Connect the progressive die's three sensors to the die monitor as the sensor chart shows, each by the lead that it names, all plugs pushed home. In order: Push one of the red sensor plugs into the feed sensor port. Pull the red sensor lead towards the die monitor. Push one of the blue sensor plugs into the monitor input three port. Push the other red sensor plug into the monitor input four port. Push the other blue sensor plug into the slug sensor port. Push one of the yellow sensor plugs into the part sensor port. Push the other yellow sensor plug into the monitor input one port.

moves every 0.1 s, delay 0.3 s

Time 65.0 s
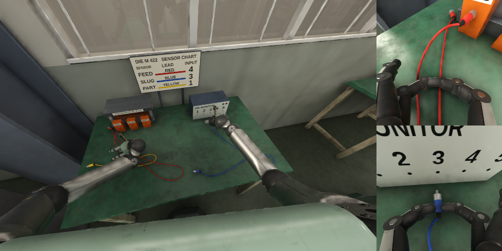C551 R543670407496571570598490516007t500485630i523603628m500510630r477604628e581623283 L395677353433565536558516580000t500509629i523422645m500497631r477406636e388611266

R501493501
R501489503498500499500
R501488503497501498500
R500489503
R500492502499500499500
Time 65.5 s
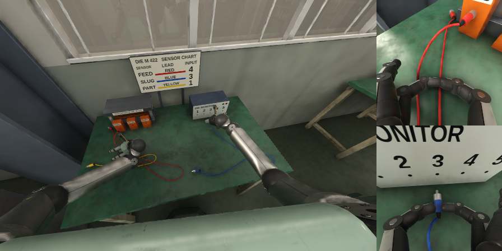C551 R543668407496572569598489517007t500485630i523603628m500510630r477604628e581623283 L395677353433565536558516580000t500509629i523422645m500497631r477406636e388611266

hold
R500498500499500500500
hold
hold
hold
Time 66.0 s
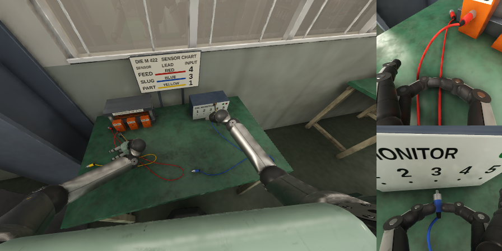C551 R544664408498574567598488516007t500485630i523603628m500510630r477604628e580622286 L395677353433565536558516580000t500509629i523422645m500497631r477406636e388611266

hold
hold
hold
hold
hold
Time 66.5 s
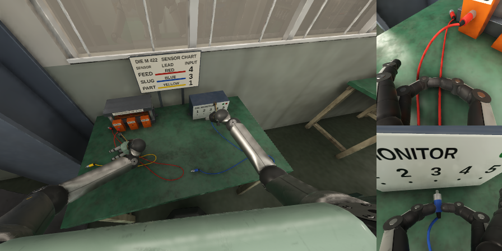C551 R544664408498574567598488516007t500485630i523603628m500510630r477604628e579622286 L395677353433565536558516580000t500509629i523422645m500497631r477406636e388611266

hold
R500499502
R499499505
R498499508
R497500509
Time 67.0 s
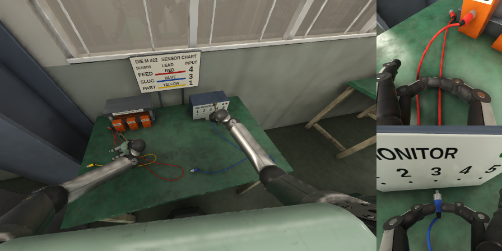C551 R544664408498574567598488516007t500485630i523603628m500510630r477604628e579622286 L395677353433565536558516580000t500509629i523422645m500497631r477406636e388611266

R497499509
R498499508
R499499507
R499498508
R498498509
